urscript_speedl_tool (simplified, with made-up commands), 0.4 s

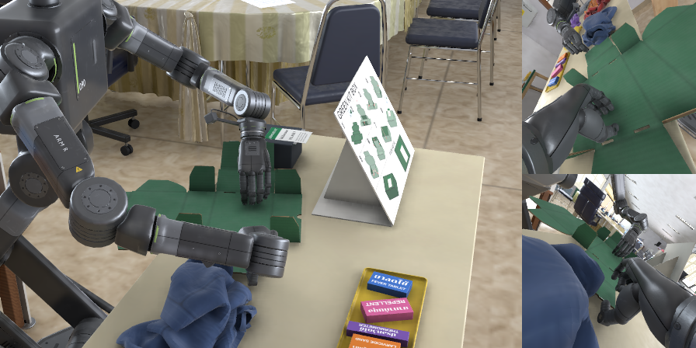R -26 846 1244, -5 91 40, -12 -40 91, 29, tips 16 17 107, 16 78 108, 6 43 74, -10 40 66, -22 39 60. L -35 851 1547, 0 100 0, -3 0 100, 27, tips 15 -25 124, 21 -67 125, 4 -67 125, -12 -68 122, -28 -69 110. Base. Camera 869, 0 46 89, 100 0 0

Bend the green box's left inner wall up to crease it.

right: speedl(in_tool([-0.001, 0.027, -0.032, -0.21, 0.00, -0.01]), a=5)
right: rq_move(185)
right: set_thumb([0.000, 0.000, 0.000])
right: set_index([0.000, 0.000, 0.000])
right: set_middle([0.000, 0.000, 0.000])
right: set_ring([0.000, 0.000, 0.000])
right: set_little([0.000, 0.000, 0.000])
left: speedl(in_tool([0.000, 0.000, 0.000, 0.00, 0.00, 0.00]), a=5)
left: rq_move(186)
left: set_thumb([0.000, 0.000, 0.000])
left: set_index([0.000, 0.000, 0.000])
left: set_middle([0.000, 0.000, 0.000])
left: set_ring([0.000, 0.000, 0.000])
left: set_little([0.000, 0.000, 0.000])
set_base([0.000, 0.000, 0.000])
